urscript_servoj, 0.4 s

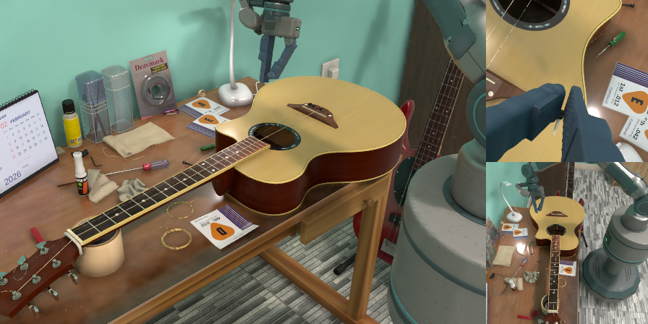R joints 10 51 73 18 70 53, 652 -43 150, -18 32 -93, 94 32 -7, 5. Torso joints 27. Camera -293 861 786, 62 -55 -56, -66 -76 1
servoj([0.1822, 0.8987, 1.2772, 0.3076, 1.2209, 0.9254])
rq_move(242)
set_torso([0.027])

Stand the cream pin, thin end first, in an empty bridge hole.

servoj([0.2870, 0.9152, 1.3213, 0.5197, 1.3280, 0.8667])
rq_move(249)
